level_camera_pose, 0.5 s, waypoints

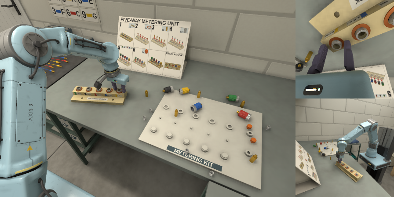R -189 543 632, 0 100 1, -91 0 42, 40. Base. Camera 599, -4 70 71, 100 5 0
R453636408500600501409500542040 B500500500

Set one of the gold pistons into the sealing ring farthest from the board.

R469630407500600500409500542040
